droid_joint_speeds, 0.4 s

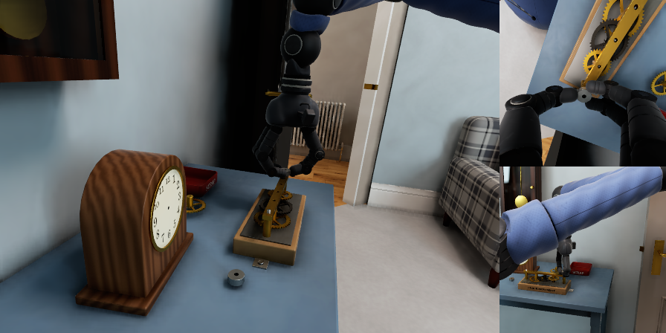R joints 118 41 -116 127 -72 12 137, 614 -195 80, 0 0 -100, 82 58 0, 10, tips 0 -18 158, 15 14 159, -15 15 160. Torso joints 540. Base. Camera 443 401 299, 38 -87 -32, -91 -42 7

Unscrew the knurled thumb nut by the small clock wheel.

[0.05, -0.03, -0.08, -0.01, 0.05, 0.02, -1.75, 1.00, 0.000, 0.000, 0.000, 0.000, 0.000, 0.000, 0.000, 0.000, 0.000, 0.001, 0.000, 0.000, 0.000]
